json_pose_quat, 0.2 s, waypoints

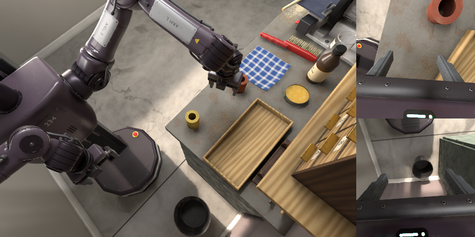R 306 31 136, 0 0 -100, 0 100 0, 110. L 402 556 108, -4 11 -99, 95 31 -1, 85. Camera 614 190 778, -35 21 -91, 71 70 -11
{"right": {"position": [0.306, 0.031, 0.136], "rotation": [0.001, 0.000, -1.000, 0.001], "gripper": 0.110}, "left": {"position": [0.402, 0.556, 0.108], "rotation": [0.048, -0.587, -0.807, -0.031], "gripper": 0.085}}

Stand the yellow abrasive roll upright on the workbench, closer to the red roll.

{"right": {"position": [0.306, 0.030, 0.136], "rotation": [0.000, 0.000, -1.000, 0.000]}, "left": {"position": [0.395, 0.501, 0.107], "rotation": [0.031, -0.626, -0.779, -0.021]}}
